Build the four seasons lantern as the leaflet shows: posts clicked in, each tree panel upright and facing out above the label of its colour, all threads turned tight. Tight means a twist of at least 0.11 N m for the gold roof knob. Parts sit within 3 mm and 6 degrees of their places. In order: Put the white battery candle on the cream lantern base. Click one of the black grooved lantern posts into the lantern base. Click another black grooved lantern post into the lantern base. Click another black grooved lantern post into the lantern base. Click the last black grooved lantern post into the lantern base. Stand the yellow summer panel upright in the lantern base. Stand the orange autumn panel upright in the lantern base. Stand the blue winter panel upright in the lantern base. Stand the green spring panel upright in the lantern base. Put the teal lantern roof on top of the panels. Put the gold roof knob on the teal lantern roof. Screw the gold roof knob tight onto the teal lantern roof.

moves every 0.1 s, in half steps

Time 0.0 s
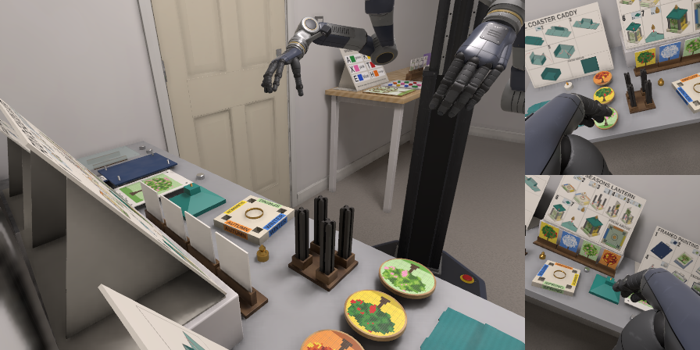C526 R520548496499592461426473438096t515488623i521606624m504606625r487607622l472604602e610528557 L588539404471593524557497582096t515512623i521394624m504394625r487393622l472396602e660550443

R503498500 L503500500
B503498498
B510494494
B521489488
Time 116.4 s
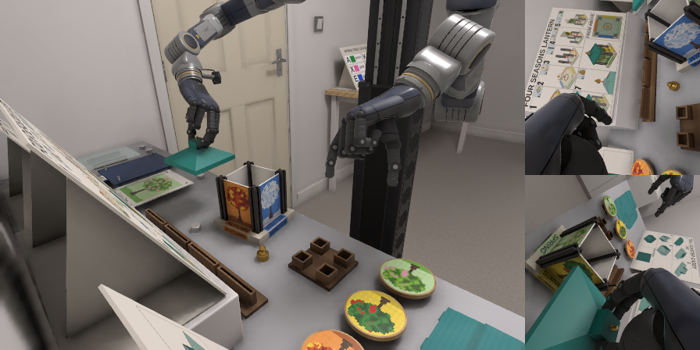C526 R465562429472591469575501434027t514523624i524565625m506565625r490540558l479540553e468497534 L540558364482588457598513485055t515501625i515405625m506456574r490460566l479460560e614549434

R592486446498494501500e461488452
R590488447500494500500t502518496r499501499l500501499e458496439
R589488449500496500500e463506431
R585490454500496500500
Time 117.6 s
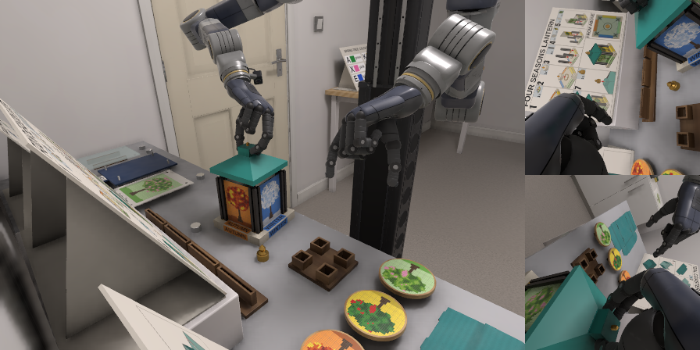C526 R494562412473590467579501439027t515523624i523565625m506565625r490543556l478542551e458503514 L540558364482589457598513485055t515501625i515405625m506456574r490460566l479460560e614549434

R505516504
R502514503
R501514502
R503514500
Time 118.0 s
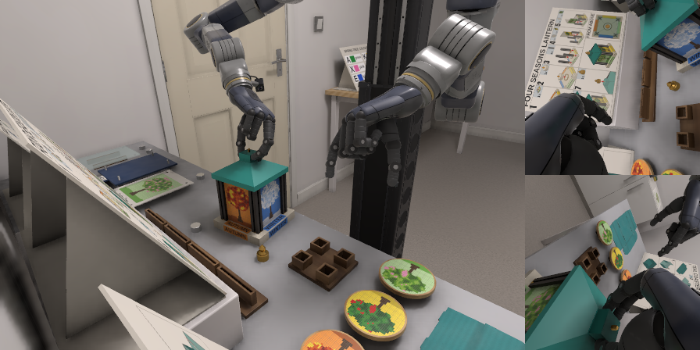C526 R494566412473590465579500439027t515523624i523565625m506565625r490543556l478542551e459506515 L540558364482589457598513485055t515501625i515405625m506456574r490460566l479460560e614549434

R503508500
hold
hold
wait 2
Lt500501500i501498500m500500505
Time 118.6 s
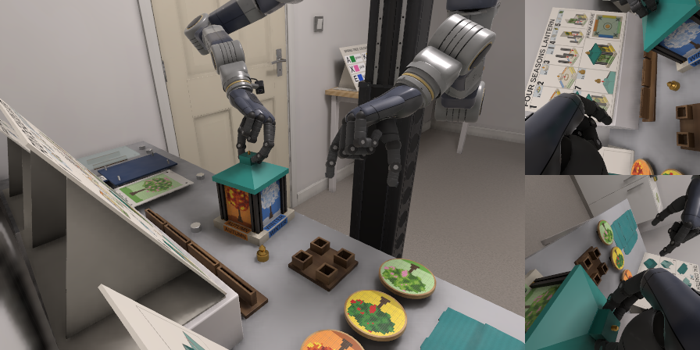C526 R494566412474590465579499439027t515523625i523565625m506565625r490543556l478542551e460506515 L540558364482589457598513485055t515501625i515405625m506456574r490460566l479460560e614549434

Lt500505499i504495500m499495523
Lt500509499i506491499m499472544
Lt500510499i506494500m500449545
Lt500507499i505497500m501443527
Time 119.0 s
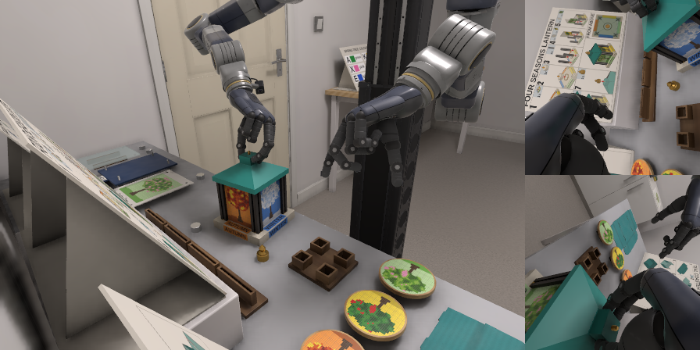C526 R494566412474590465579499439027t515523625i523565625m506565625r490543556l478542551e460506515 L540558364482589457598513485080t515510624i521397625m505432618r490460566l479460560e614549434

Li503497499m501462507
Lm501483499
hold
Rt501513497i500494499m500494498 Lt500495501i500503500m500504499
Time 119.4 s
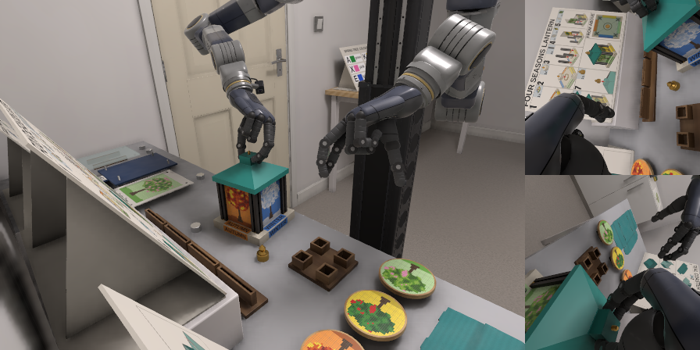C526 R494566412474590465579499439027t515523625i523565625m506565625r490543556l478542551e460506515 L540558364482589457598513485096t515512623i523398626m506394626r490460566l479460560e614549434

Rt500504500i500498500m500498500 Lt500486502i500510500m500511500
R503500500t500499500i500501500m500501500 Lt500484501m500512500
Rt500498500i500502500m500502500 Lt500487500m500512500
R501494502t500497500i500504500m500504500 L498502501500498500500t500490500i500507499m500512500
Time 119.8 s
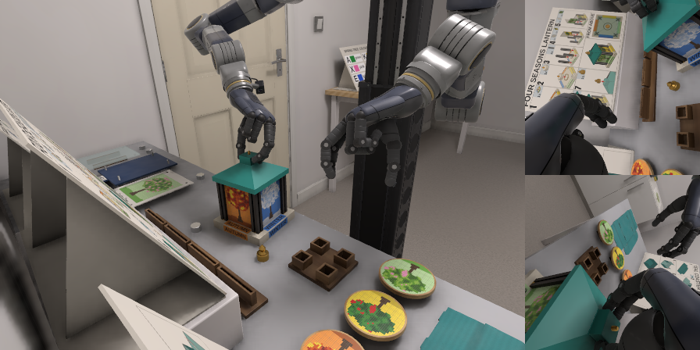C526 R494566412473590465579500439031t514521625i523566625m506567625r490543556l478542551e460507515 L540558364482589457598513485073t515496625i523408626m506407625r490460566l479460560e614549434

R501476502t500496500i500505500m500505500 L486510505503494498500t500488500i500510500m500512500
R498456504500506500500t500494500i500509500m500509500r500499502l500499501 L473522510508490497500t500487500i500511500m500512500
R479450515498518501500t501496500m500508500r500498506l501498505 L454534516515484497500t500489500i500511500m500512500
R454456528498530501500t501498500i500505500r500498505l500498504e519484553 L441544520519480496500t500498500i500506500m500505500
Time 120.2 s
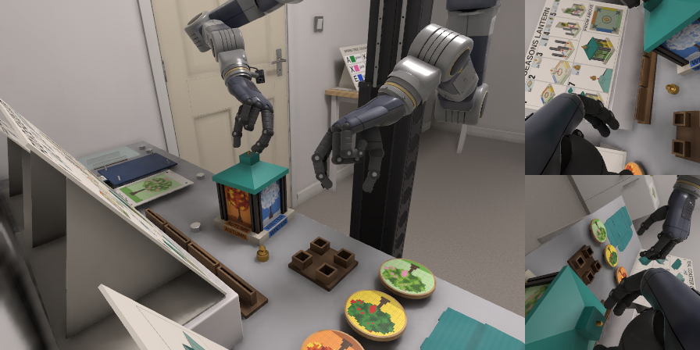C526 R492559413471590467575500434044t514516625i523575625m506575625r490542558l478541552e460504518 L534563366487592462599511493046t515482625i523420626m506422625r490460566l479460560e614550431

R433474543497534500500t501500500r500498504l501498506e531478571 L435550522519478496500t500498500i500505500m500504500
R420494553497534500500i500501500r500498503e543476580 L430552523521478495500i500502500
R414502555497532500500r500499503l501500504 L430552523522476496500t500493499i500503499m500504499r500500498l500500498
R411504554497532500500l500500502 L432552522522476499500t500498500i500502500m500501500r500500499l500501500
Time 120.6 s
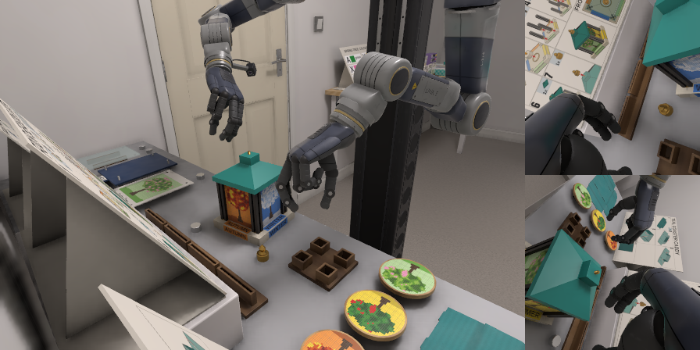C526 R475556424464589473556498417046t515516625i523577625m506577625r490539563l479539558e469499535 L519575371497597476599506512039t515480625i523425625m506426625r490460566l479460560e608552422

R414504555497534500500r500500502 L434552521522476499500t500494499i500505499m500504499r500500499l500500499
R414502555498534501500r500500502l500500501e542486544 L435552520522476499500t500502500i501500500m500499500r500500501l500500501
R415502554498532501500e534482537 L436552521521478502500
R415504554498532501500r500501501e533492528 L442548519520480503500m500498501
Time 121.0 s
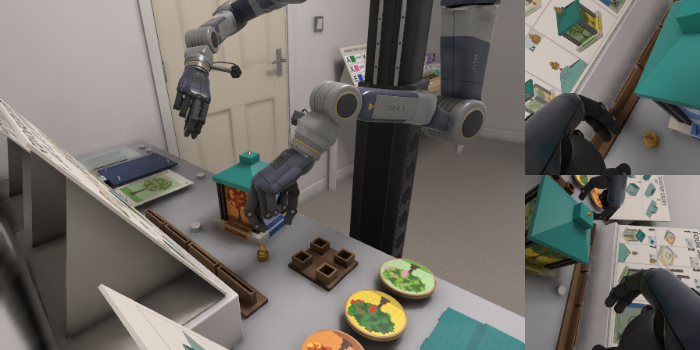C526 R455557437458589481533496406046t515516625i523577625m506577625r490539565l479539560e479496545 L504587377501600492595502530036t515478624i524427625m506427625r490460566l479461559e600553413

R415502554497534502500e531498522 L464542511516482501500
R420500550497532502500 L486532505511488502500
R438500540498524501500 L498516501
R458500528498516501500
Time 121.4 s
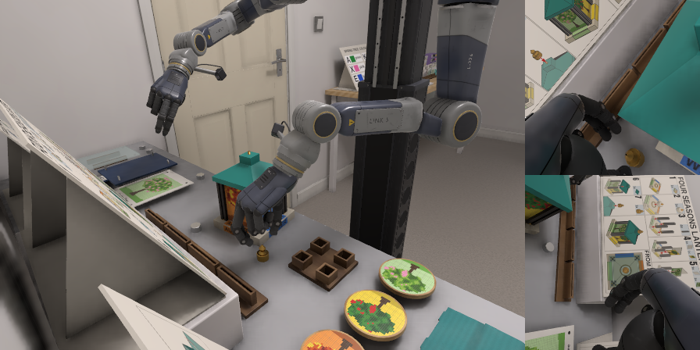C526 R437558448455588490511494401046t515516625i523577625m506577625r490540566l479539560e484495549 L498594379501600500592499539038t515480624i524427625m506427626r490460566l479461560e596553410

R481500514501510502500
hold
hold
hold
